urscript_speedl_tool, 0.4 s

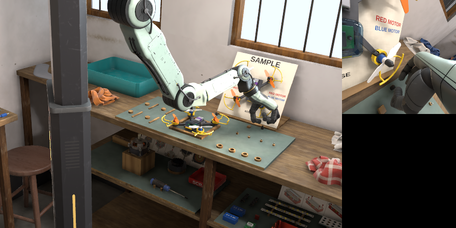R 447 800 1798, 4 100 -1, 100 -4 -7, 10, tips 22 36 128, 24 77 131, 8 53 90, -13 48 80. Base. Camera 838, 2 40 92, 100 -6 0

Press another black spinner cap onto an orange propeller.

speedl(in_tool([0.008, -0.004, 0.063, 0.00, 0.00, 0.00]), a=5)
rq_move(233)
set_thumb([0.000, 0.000, 0.000])
set_index([0.000, 0.000, 0.000])
set_middle([0.000, 0.000, 0.000])
set_ring([0.000, 0.000, 0.000])
set_base([0.000, 0.000, 0.000])
